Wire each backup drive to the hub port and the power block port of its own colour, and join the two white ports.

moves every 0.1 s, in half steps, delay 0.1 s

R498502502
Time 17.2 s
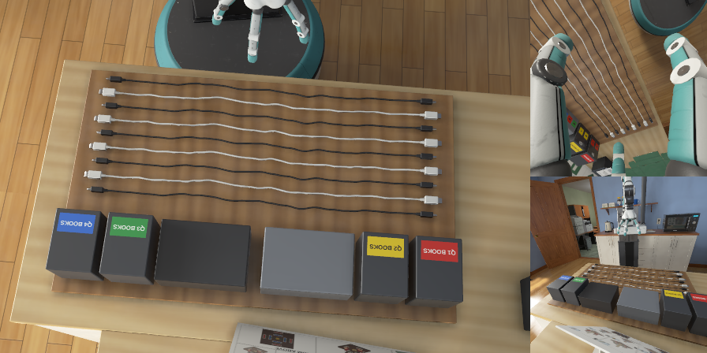C572 R498767420500600500600500508158t500410647i585472647m553573647r447573647l415472647e482658509

R498502502500512500500t500504500i496501500m498497500r502497500l504501500
R500502500500532500500t500507500i493502500m496494500r504494500l507502500
R500500500500556500500t500510500i491503500m494492500r506492500l509503500
R500500502500580500500t500510500i491503500m494492500r506492500l509503500
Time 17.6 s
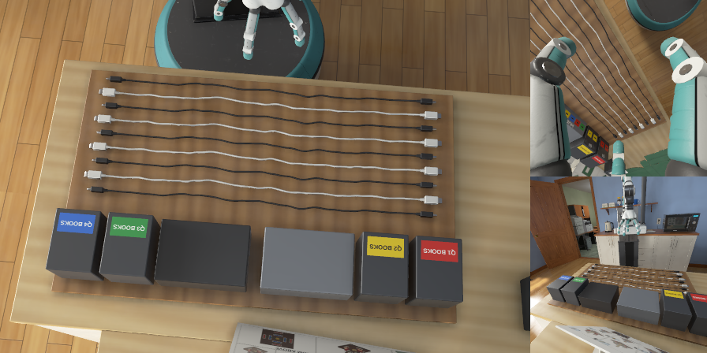C572 R498767420500600500600500492153t500416647i580474647m550568647r450568647l420474647e482659509

R498502502500592500500t500509500i490503500m494492500r506492500l510503500
R498502502500596500500t500506500i490504500m494491500r506491500l510504500
R498502500500596500500t500505500i490504500m494491500r506491500l510504500
R500502500500596500500t500505500i490504500m494491500r506491500l510504500
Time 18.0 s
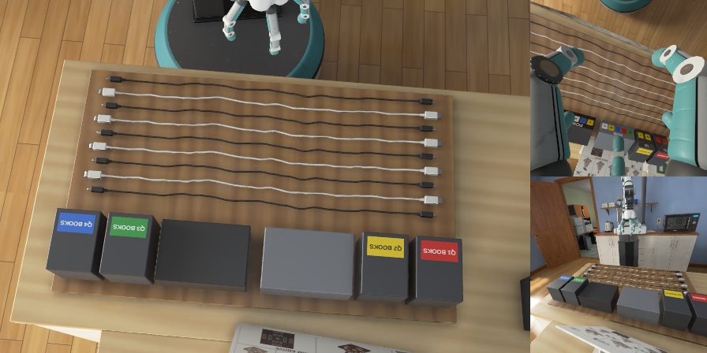C572 R498767420500600500573500431128t500427647i568478647m542558647r458558647l432478647e482659509

R500502502500596500500t500506500i490503500m494491500r507491500l510503500
R498500502500596500500t500507500i489503500m493491500r507491500l511503500
R498500502500596500500t500508500i489503500m493491500r507491500l511503500
R498502500498596500500t500509500i489503500m493491500r507491500l511503500
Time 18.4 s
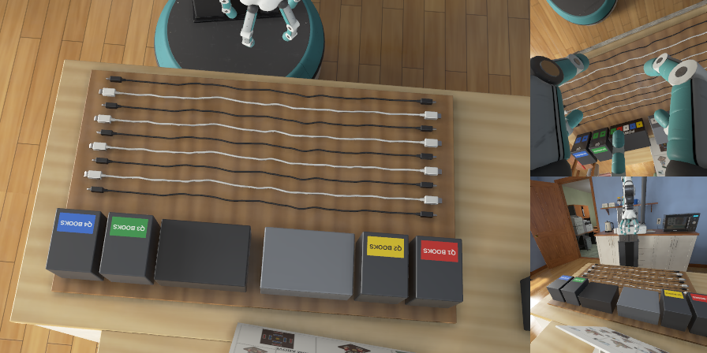C572 R498767420500600500510500401106t500434647i556482647m534547647r466547647l444482647e482659509

R500502500498596500500t500509500i489504500m493491500r507491500l511504500
R500502502500596500500t500509500i489504500m493491500r507491500l511504500
R498502502500596500500t500509500i489504500m493490500r507490500l511504500
R498502502500596500500t500510500i489504500m493490500r507490500l511504500
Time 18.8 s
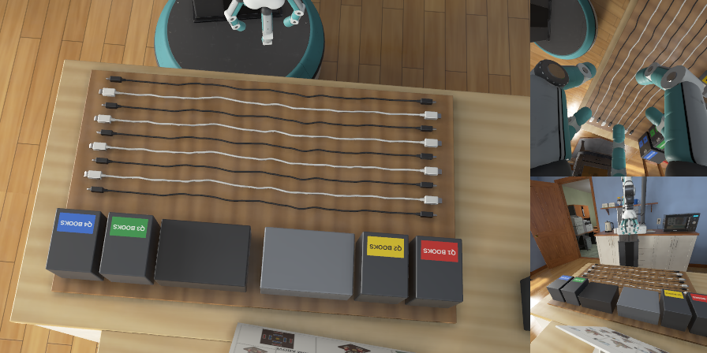C572 R498767420500600500442500418081t500445647i543486647m526537647r474537647l457486647e482659509

R498500502500596500500t500510500i489504500m493490500r507490500l511504500
R500500500500596500500t500511499i488504499m493490499r507490499l512504499
R500502500500584500500t500511499i494502499m496495499r504495499l506502499
R498502502498566500500t500511500i494501500m497495500r503496500l506502500
